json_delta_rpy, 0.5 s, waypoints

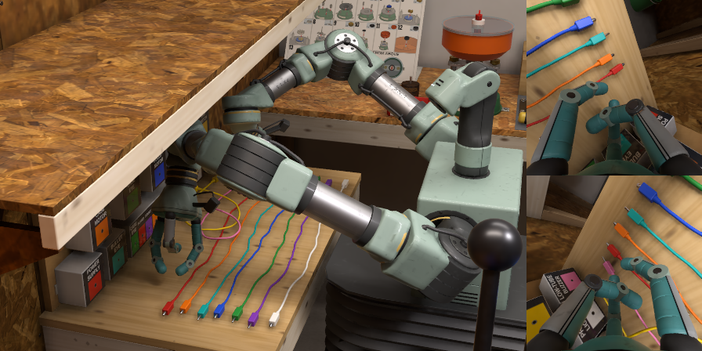R 531 -241 53, 9 -58 -81, -12 80 -59, 29, tips 0 28 102, 17 10 147, -17 10 147. L 532 248 62, -5 57 -82, -8 81 58, 29, tips 0 -28 102, 17 -10 147, -17 -10 147. Base. Camera -33 1433 846, 28 -86 -42, -95 -30 -1

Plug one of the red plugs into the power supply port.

{"right": {"position": {"x": -0.1, "y": -1.9, "z": -10.8}, "rotation": {"roll": 0.0, "pitch": -0.2, "yaw": -7.4}, "thumb": {"thumb_x": 0.0, "thumb_y": -0.1, "thumb_z": 0.0}, "index": {"index_x": 0.6, "index_y": 0.4, "index_z": 0.4}, "middle": {"middle_x": -0.6, "middle_y": 0.4, "middle_z": 0.4}}, "left": {"position": {"x": -5.2, "y": 16.5, "z": -20.3}, "rotation": {"roll": 0.8, "pitch": 0.3, "yaw": 9.3}, "thumb": {"thumb_x": 0.0, "thumb_y": -0.1, "thumb_z": -0.6}, "index": {"index_x": -0.3, "index_y": -0.5, "index_z": 0.1}, "middle": {"middle_x": -0.1, "middle_y": 0.0, "middle_z": 0.0}}}
